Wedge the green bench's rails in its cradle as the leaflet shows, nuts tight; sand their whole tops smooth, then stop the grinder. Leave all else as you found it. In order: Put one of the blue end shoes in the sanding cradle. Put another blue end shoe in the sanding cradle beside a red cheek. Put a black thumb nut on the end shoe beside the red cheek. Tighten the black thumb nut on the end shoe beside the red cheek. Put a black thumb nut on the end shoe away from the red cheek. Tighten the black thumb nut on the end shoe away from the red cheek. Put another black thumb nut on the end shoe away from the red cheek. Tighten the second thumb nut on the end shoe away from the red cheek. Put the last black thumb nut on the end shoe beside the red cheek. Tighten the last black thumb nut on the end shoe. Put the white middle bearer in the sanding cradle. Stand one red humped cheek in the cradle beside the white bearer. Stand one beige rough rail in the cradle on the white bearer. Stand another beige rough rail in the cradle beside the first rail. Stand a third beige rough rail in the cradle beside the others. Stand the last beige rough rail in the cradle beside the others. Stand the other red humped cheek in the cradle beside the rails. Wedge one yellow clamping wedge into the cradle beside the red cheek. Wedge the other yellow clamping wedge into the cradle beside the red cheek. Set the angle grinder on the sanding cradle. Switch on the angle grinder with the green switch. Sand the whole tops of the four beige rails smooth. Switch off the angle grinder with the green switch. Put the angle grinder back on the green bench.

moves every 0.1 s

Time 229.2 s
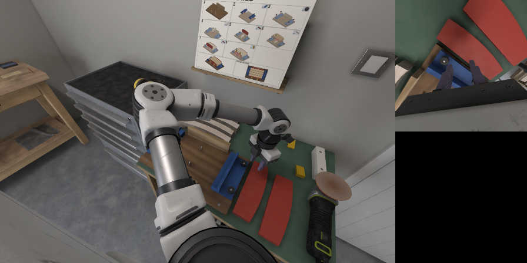C544 R560636340502600499536498407039e472554329 E522545

R552505511499487498500
R551504510499487498500
R551504510499487498500
R551505511499488498500
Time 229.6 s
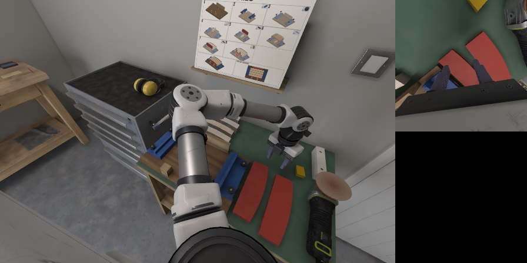C545 R585638345505600497555494417056e491559335 E522545

R550505511499488498500
R550504510499487498500
R551504510499487498500
R551504511499488498500
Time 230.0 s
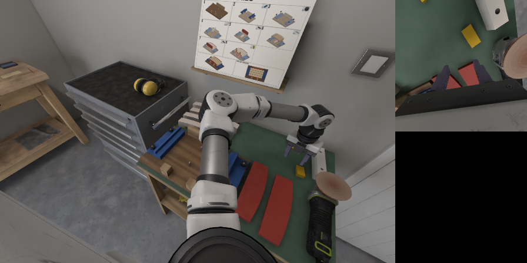C545 R607640349508600495570491429056e512564337 E522545

R551504511498488498500
R551504511498488498500
R551504511499487498500
R550505511499487499500
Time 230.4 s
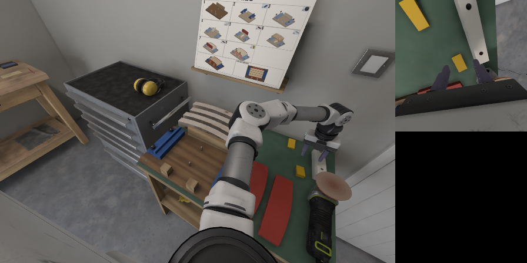C545 R629641353511599494582487444056e533570333 E522545

R549505511498488499500
R541511508499491498500
R529515506500494498500
R515510504500496499500
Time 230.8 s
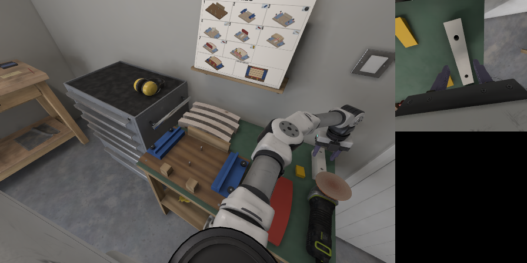C545 R644646356513599493588485454056e554578323 E522545

R505503502
hold
hold
R501510500
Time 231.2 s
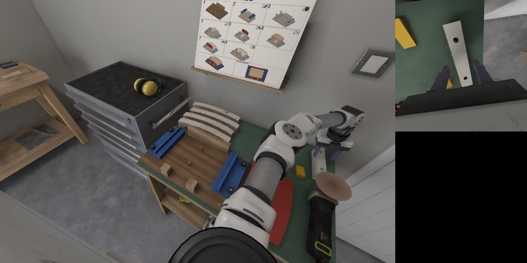C545 R645647356513599493588485455056e556579322 E522545

R502520499
R502522498
R502519499
R502515499
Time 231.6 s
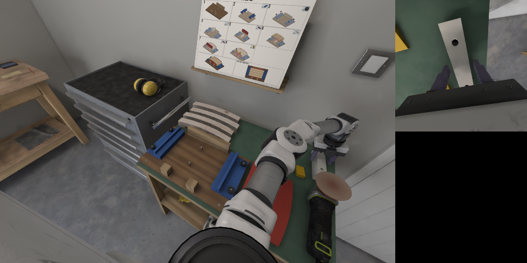C545 R646656356513599493588485455056e558583320 E522545

R502511499
R501505500
R500502500
hold
R500500500500501500460
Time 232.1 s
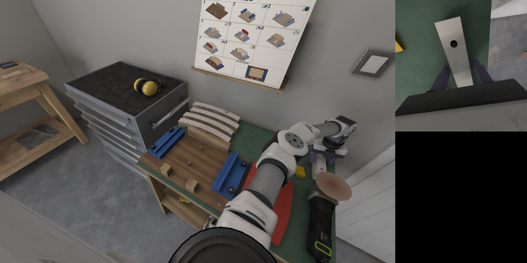C545 R646658355514599493588485455056e559585319 E522545

R500500500500501500460
R500500500500500500460
hold
R500500500500500500460
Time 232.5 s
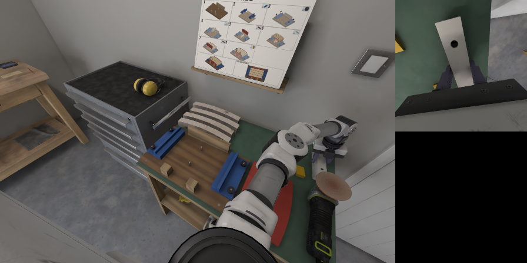C545 R646658356513599493588485455037e559585319 E522545

R500500500500500500461
hold
hold
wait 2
R500484500500500500500
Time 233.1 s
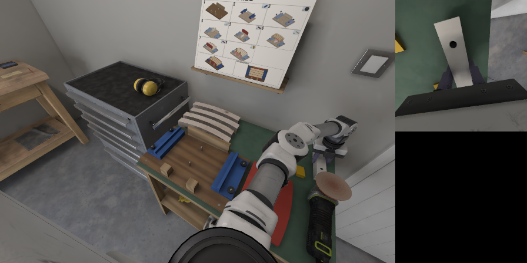C545 R646658356513599493588485455036e559585319 E522545

R500466500
R499451501
R497448500501501501500
R489449500
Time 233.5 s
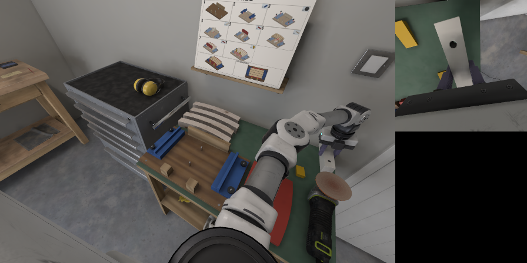C545 R646640356513599494588486454036e556575321 E522545

R478455501500501501500
R465467503500501501500e461472519
R455479503
R449490503500500502500
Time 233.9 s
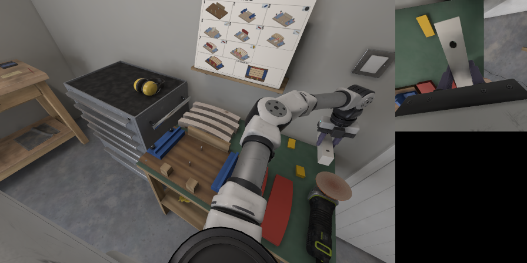C545 R632625357511599495587487453036e540563329 E522545

R447497503500500502500
R447500503500501501500
R447500503500501501500
R447500503500501501500
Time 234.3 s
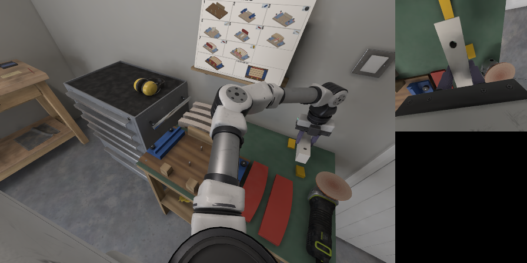C545 R609624358509599496587490452036e517558335 E522545

R448500503500501501500
R447500504500501501500
R447500504500501502500
R447500503e456490493
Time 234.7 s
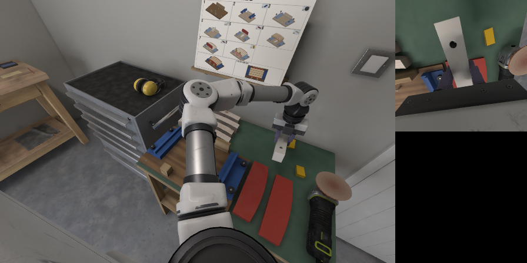C545 R589624360508600496587491451036e496555335 E522545

R448500503500501501500
R448499504501501501500
R448499503
R447499503500500502500
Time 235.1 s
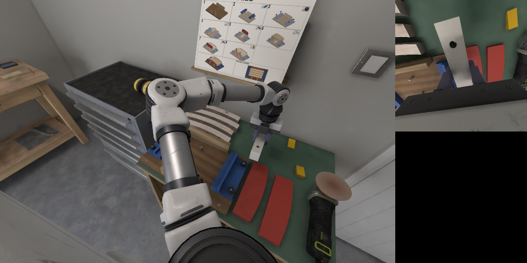C545 R564625361507600498586493450036e476552330 E522545

R447500503500501502500
R448500504
R448500503501501501500
R448499503
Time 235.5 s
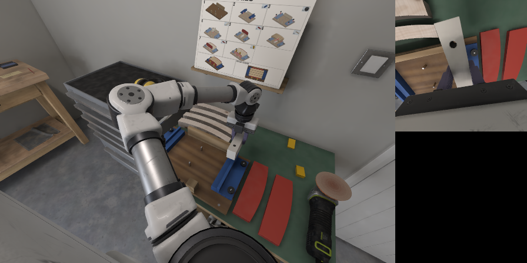C545 R541625363505600498586495448036e459552322 E522545

R448499503500500501500
R448499503500500502500e471496476
R448500503500501502500e473496475
R448502503501501501500e474500475
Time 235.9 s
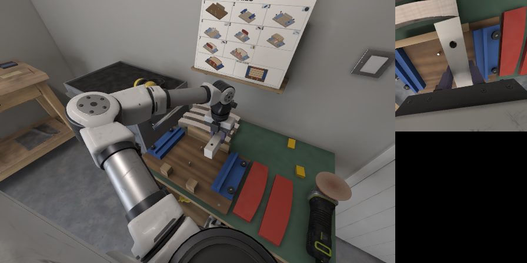C545 R518625365503600499585497448036e446551311 E522545

R449507504501501501500e475504476
R456519503
R466531502500500501500
R480536501500500502500
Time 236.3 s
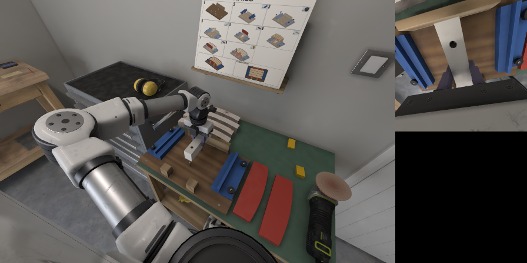C545 R499633366502600500585498447036e436555303 E522545

R493534501
R499520500
R500506500
hold
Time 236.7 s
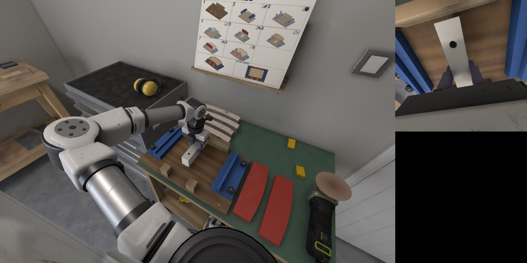C545 R497643367500600500585500447036e436560304 E522545

hold
hold
R500501500
R500503500
R500505500
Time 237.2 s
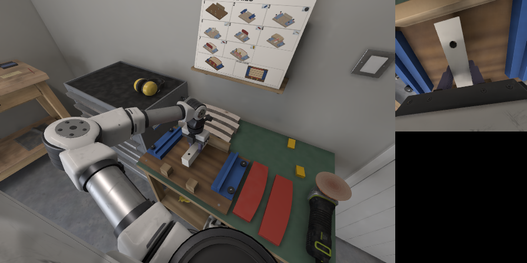C545 R497643367500600500585500447036e436560304 E522545

R501505500501501500500
R501504500
R500504500
R500505500
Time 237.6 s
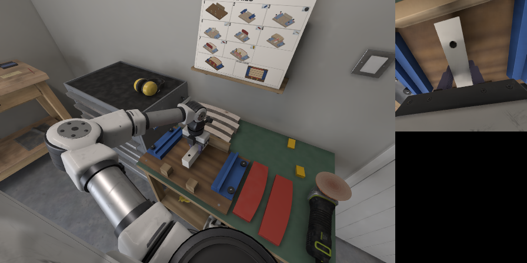C545 R497646367500600501584500446036e436561305 E522545

R500505500
R500504500
R500504500
R500504500
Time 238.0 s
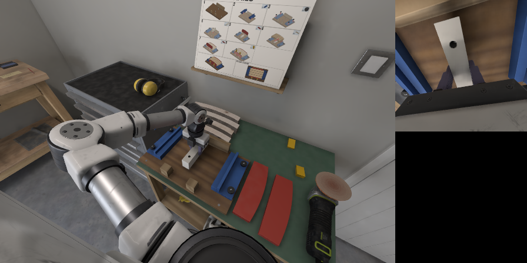C545 R497648367500600501584500446036e436562305 E522545

R500505500
R500505500
R500505500
R500504500
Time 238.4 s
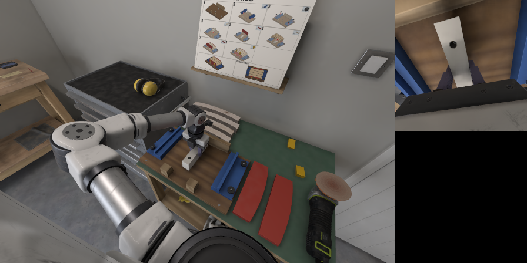C545 R497650367500600501584500446036e436564305 E522545

R500504500
R500505500
R500505500
R500504500
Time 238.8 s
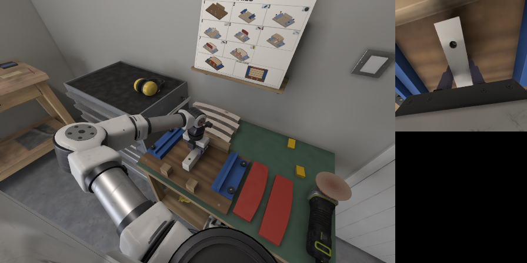C545 R497653367500600501584500446036e436565306 E522545

R500504500
R500505500
R500504500
R500502500
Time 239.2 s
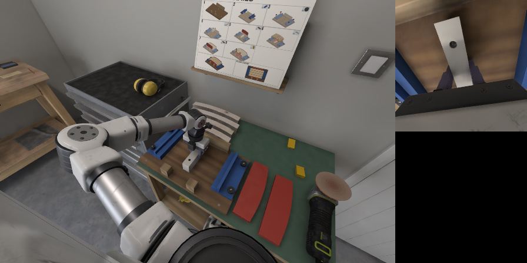C545 R497654367500600501584500446036e436566306 E522545

hold
R500500500
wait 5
R500500500500500500516
hold
hold
hold
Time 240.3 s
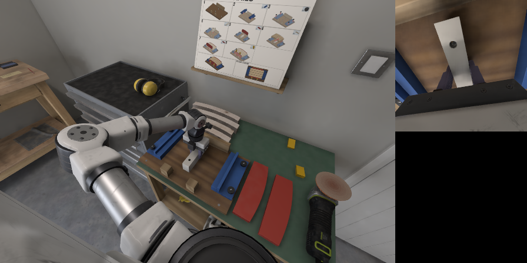C545 R497654367500600501584500446043e436566306 E522545

hold
hold
R500498500
R501484499
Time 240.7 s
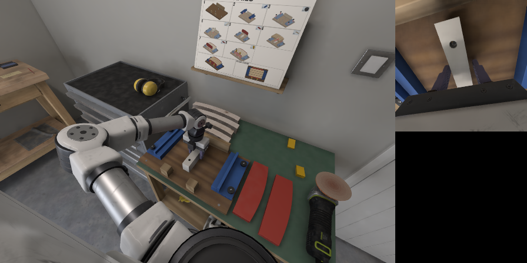C545 R497653367500600501584500446052e436566306 E522545

R502467498499500500500
R511458493
R522459486498500501538
R534472480498500502500
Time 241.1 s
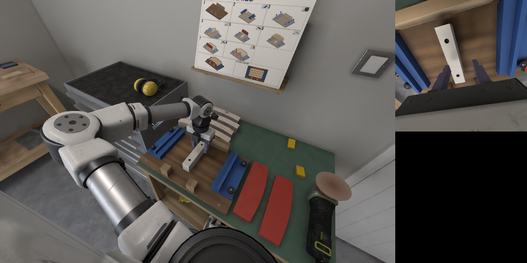C544 R502638363500600499584500446052e437557305 E522545

R543486475498500502500
R547495473497500501500
R548499472497500501500
R547500472498500501500
